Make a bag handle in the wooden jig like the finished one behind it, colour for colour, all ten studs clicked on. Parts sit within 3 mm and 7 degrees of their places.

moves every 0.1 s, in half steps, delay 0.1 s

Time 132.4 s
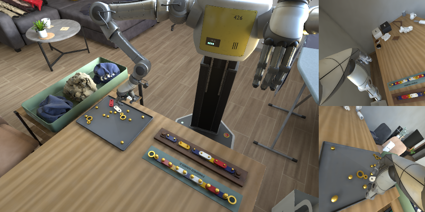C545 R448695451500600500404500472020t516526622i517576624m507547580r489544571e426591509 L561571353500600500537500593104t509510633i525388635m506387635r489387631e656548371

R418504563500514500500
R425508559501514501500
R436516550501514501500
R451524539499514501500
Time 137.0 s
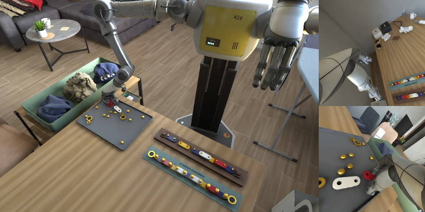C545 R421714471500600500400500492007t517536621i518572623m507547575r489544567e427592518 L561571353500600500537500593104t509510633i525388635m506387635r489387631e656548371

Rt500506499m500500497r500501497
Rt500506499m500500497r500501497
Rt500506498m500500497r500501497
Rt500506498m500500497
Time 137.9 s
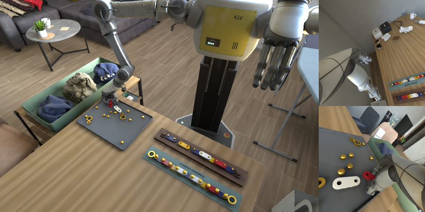C545 R421714471500600500400500492008t517536622i518572623m507548568r489547560e427592518 L561571353500600500537500593104t509510633i525388635m506387635r489387631e656548371

R504484501t499506498i501492498
R504476501501496501500t499506498
R507468498501490501500t499507498
R512462492500484500500t499507498
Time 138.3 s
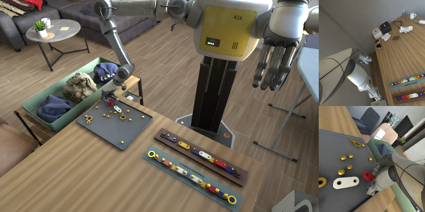C545 R422711471500600501401500489008t517536622i518571623m507548568r489547560e427590519 L561571353500600500537500593104t509510633i525388635m506387635r489387631e656548371

R523460483499482499500t499507498e502470504
R538460473500482500500t499507498
R554466462500482500500t499507498
R566474452500482500500t499507498
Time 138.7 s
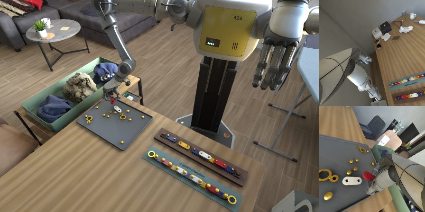C545 R429702465500600500403500475008t517536622i518571623m507548568r489547560e428584520 L561571353500600500537500593104t509510633i525388635m506387635r489387631e656548371

R577482443500482500500t499507498
R586490435500482500500t499507498e492540449
R591496434500482500500t499507498e494550435
R592498432499482499500t499507498e498554431
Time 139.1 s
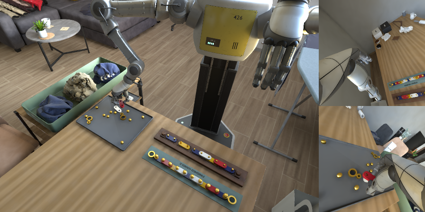C545 R444700453500600500407500464008t517535622i518571623m507548568r489547560e427589514 L561571353500600500537500593104t509510633i525388635m506387635r489387631e656548371

R593498434500482500500t499507498e501556425
R592498432500482500500t499507498e506556419
R593498434500480500500t499507498e513556414
R593498431499480499500t499507498e519552411
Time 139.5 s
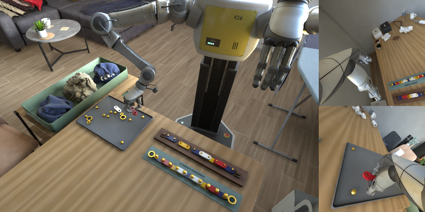C545 R463700439500600500412500452008t517535622i518571623m507548568r489547560e427601498 L561571353500600500537500593104t509510633i525388635m506387635r489387631e656548371

R592498432499482499500t499507498e526552410
R592498432500482500500t499507498e531550407
R592498432500482500500t499507498e537544406
R592498432500482500500t499507498e543540406
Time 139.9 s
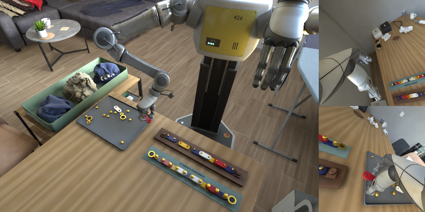C545 R483700424500600500420500440008t517535622i518571623m507548568r489547560e432612479 L561571353500600500537500593104t509510633i525388635m506387635r489387631e656548371

R592498432499482499500t499507498e548534409
R591500434499482499500t499507498e551528411
R588498437499482499500t499507498e553524418
R581498441500482500500t499507498e553520427
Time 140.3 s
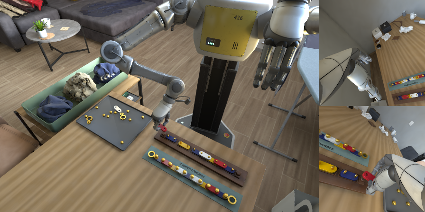C545 R502700409500600500429500430008t517535622i518571623m507548568r489547560e442620460 L561571353500600500537500593104t509510633i525388635m506387635r489387631e656548371

R570502450500482500500t499507498e547512440
R559502456499482499500t499507498e539506452
R545506468499484499500t499507498
R532508477499486499500t499507498
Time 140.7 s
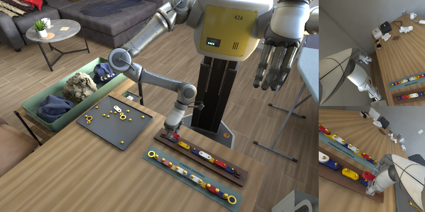C545 R516701398500600500438500421008t517535622i518571623m507548568r489547560e452623446 L561571352500600500537500593104t509510633i525388635m506387635r489387631e656548371

R518508486499490499500t499507498
Rt499507498
Rt499507498
R500498503t499507498
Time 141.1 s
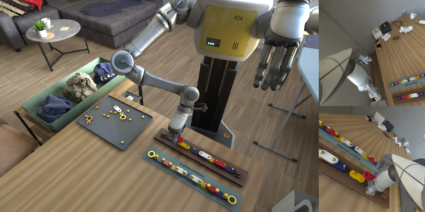C545 R519702396500600500443500418008t517535622i518571623m507548568r489547560e455624444 L561571353500600500537500593104t509510633i525388635m506387635r489387631e656548371

Rt499507498
Rt499507498
Rt499507498
R499500504t499507498
Rt499507498
Rt499507498
R499498501t499507498
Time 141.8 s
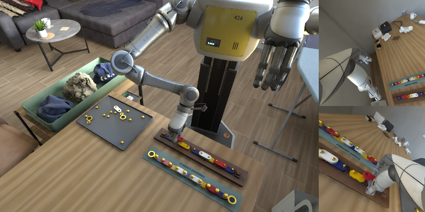C545 R519703396501600500443500418008t517535622i518571623m507548568r489547560e454624444 L561571353500600500537500593104t509510633i525388635m506387635r489387631e656548371

Rt499507498
Rt499507498
R500502503500498503500t499507498
R500508503t499507498
R499510501500498500500t499507498
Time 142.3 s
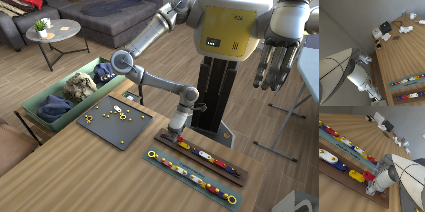C545 R519703396500600500443500418008t517535622i518571623m507548568r489547560e454624444 L561571353500600500537500593104t509510633i525388635m506387635r489387631e656548371

R499510501t499507498
R499510501t499507497
R501508501t499507497
R501510501t499507498
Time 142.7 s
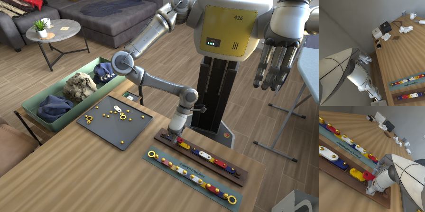C545 R519705396500600500444500417008t517535622i518571623m507548568r489547560e455625444 L561571353500600500537500593104t509510633i525388635m506387635r489387631e656548371

R500512503t498507498e504500496
R500514503t498507498
R501512501t498507498
R501508501t498507498
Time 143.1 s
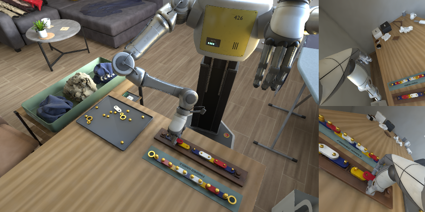C545 R519708396500600500444500417008t517535622i518571623m507548568r489547560e455626444 L561571353500600500537500593104t509510633i525388635m506387635r489387631e656548371

Rt498507498
Rt498507498
R500498503t498507498
Rt499506498i501494498
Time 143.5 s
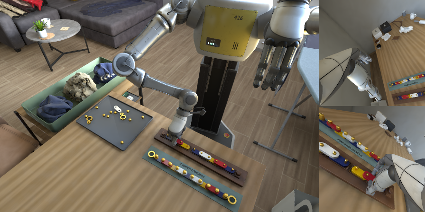C545 R519709396500600500444500417008t517535622i518571623m507548568r489547560e456627444 L561571353500600500537500593104t509510633i525388635m506387635r489387631e656548371

Rt499502499i500498499
Rt500499500i500501500
hold
Rt500499500i500501500
Rt500499500i500501500
Rt500497500i500503500
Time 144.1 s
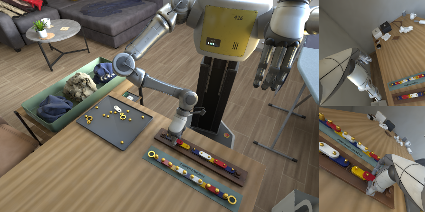C545 R519709396500600500444500417011t517534622i518572623m507548568r489547560e456627444 L561571353500600500537500593104t509510633i525388635m506387635r489387631e656548371

Rt499493500i499505500m500499504r500498503
Rt499493500m500499506r500497507
Ri499501500m500500506r500497507
Ri500499500m500500507r500498507
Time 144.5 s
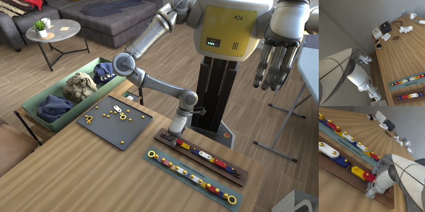C545 R519709396500600500444500417018t516528622i517577624m507547571r489545563e456627444 L561571353500600500537500593104t509510633i525388635m506387635r489387631e656548371

Rm500500506
R501494501m500499505r500500503
R501486501r500500502
R499478501
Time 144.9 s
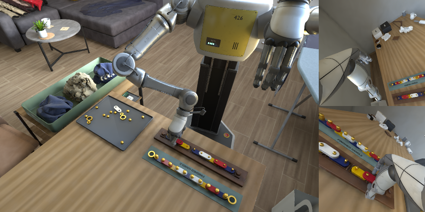C545 R519709396500600500444500417020t516526622i517576624m507547579r489543570e456627444 L561571353500600500537500593104t509510633i525388635m506387635r489387631e656548371

R497464503500504500500m500500501
R493454505500508500500
R475454518500512500500e479474508
R455460532500514500500e464470527
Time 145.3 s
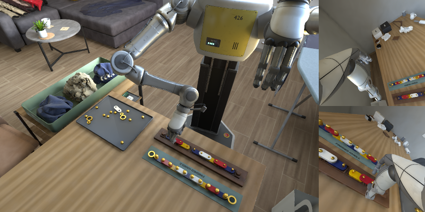C545 R518702396500600500442500419019t516526622i517576624m507547580r489543571e454624445 L561571353500600500537500593104t509510633i525388635m506387635r489387631e656548371

R433470544500516500500e453472549
R420482552500516500500e446470562
R412490558500516500500e447472573
R411494559501516501500e447468579
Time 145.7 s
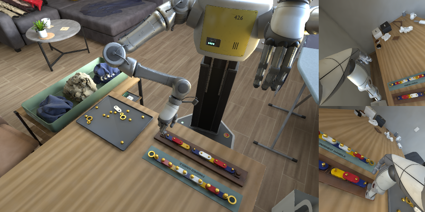C545 R505696404500600500433500426019t516526622i517576624m507547580r489543571e444618454 L561571353500600500537500593104t509510633i525388635m506387635r489387631e656548371

R409498561501516501500e451466583
R409500558499516501500e457462583
R411500559500516500500
R409498558500516500500
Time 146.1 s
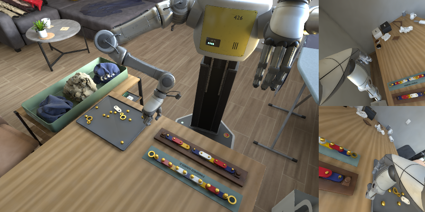C545 R486695417500600500425500434019t516526622i517576624m507547580r489543571e433611472 L561571353500600500537500593104t509510633i525388635m506387635r489387631e656548371

R409498561501518501500e473454583
R411498559501518501500e478452580
R411500559500516500500e486452577
R412504558499516501500e489454574
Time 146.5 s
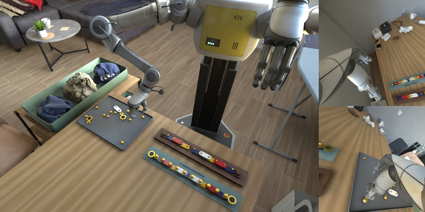C545 R466695429500600500417500444019t516526622i517576624m507547580r489543571e427601491 L561571353500600500537500593104t509510633i525388635m506387635r489387631e656548371

R419508553499516501500e495464558
R428514546500516500500
R442520537500516500500
R456524530501516501500
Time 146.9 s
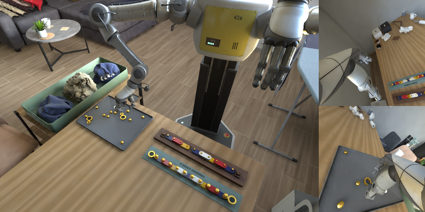C545 R447698441500600500410500456019t516526622i517576624m507547580r489543571e426592506 L561571353500600500537500593104t509510633i525388635m506387635r489387631e656548371

R474528520501514501500
R489526509499510501500
R499514504
R501502501
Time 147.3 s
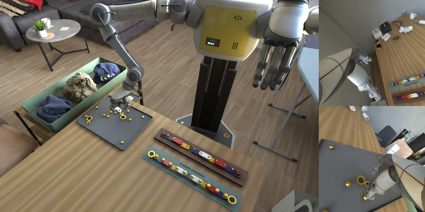C545 R442704445500600500407500463019t516526622i517576624m507547580r489543571e426595507 L561571353500600500537500593104t509510633i525388635m506387635r489387631e656548371

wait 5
R504498501
hold
R503496500
hold
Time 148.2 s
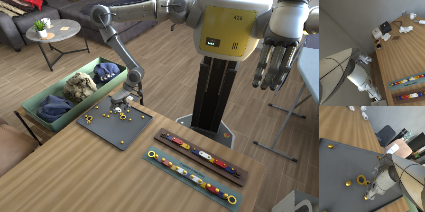C545 R442704445500600499407500464019t516526622i517576624m507547580r489543571e426595507 L561571353500600500537500593104t509510633i525388635m506387635r489387631e656548371

R503498500
R504508501t500503500i500497500
R503526503t500502500i500498500
R503536503t500505499i501495498m500500498r500501498e502524480
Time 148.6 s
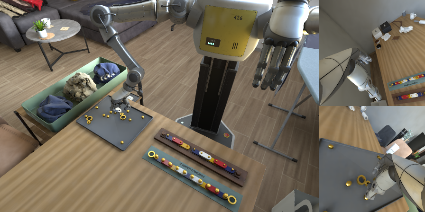C545 R442705445500600500407500464019t516526622i517576624m507547580r489543571e426596506 L561571353500600500537500593104t509510633i525388635m506387635r489387631e656548371

R503536503t500502500i500498500m500501500r500501500
R503528500t500502500i500498500m500501500
R501520501t500504499i500496499m500500499r500500499
R501512501t500501500i500499500m500500501r500499501
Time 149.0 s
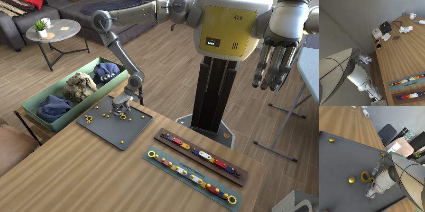C545 R442712445500600500407500464014t516530622i518572623m507547580r489544571e427601504 L561571353500600500537500593104t509510633i525388635m506387635r489387631e656548371

R501508501500502500500t500499500
R501504501i500502501
hold
hold
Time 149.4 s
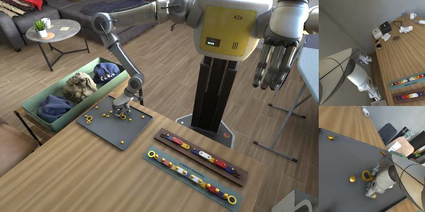C545 R442714445500600500406500465012t516530622i518570622m507547580r489543572e427603503 L561571353500600500537500593104t509510633i525388635m506387635r489387631e656548371

Rt500501500i500500501
Rt501504500i500497501
hold
Rt501504501i500497501
Rt500504501i500496501
Rt500504501
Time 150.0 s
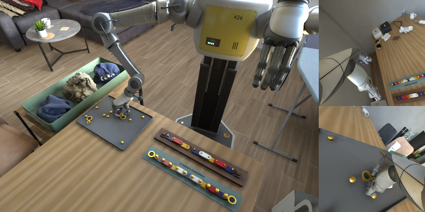C545 R442714445500600499406499465008t517534622i518569623m507547580r489543572e427603503 L561571353500600500537500593104t509510633i525388635m506387635r489387631e656548371

Rt501505500i501495500
Rt501506500i501495500
Rt501506500i501495500
Rt500503499i500497499
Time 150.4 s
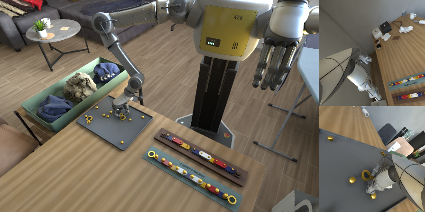C545 R442714445499600499406499465003t518539623i518567624m507547580r489543572e427603503 L561571353500600500537500593104t509510633i525388635m506387635r489387631e656548371

Rt500508496i501491496m500500497r500501497
Rt501513494i502485493r500500497
Rt501515493i503484492m500500496r500500497
Rt501515494i503484493m500500497r500500497
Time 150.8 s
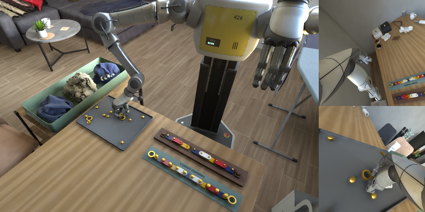C545 R442714444499600499406499465001t518540622i518567623m507547578r489544569e427603503 L561571353500600500537500593104t509510633i525388635m506387635r489387631e656548371

Rt501515494m500500497r500500497
Rt501515494m500500497r500500497
Rt501515494m500500497r500500497
Rt501515494m500500497r500501497
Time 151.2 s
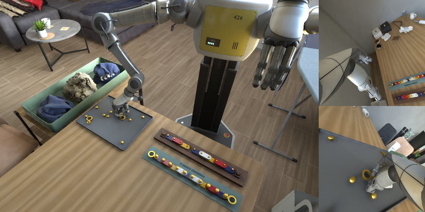C545 R442714445500600499406499465001t518540622i518567623m507547574r489543566e427603503 L561571353500600500537500593104t509510633i525388635m506387635r489387631e656548371

Rt501515494m500500497r500501497
Rt501515494m500500497r500501497
Rt501515494m500500497
Rt501515493m500501497r500501498
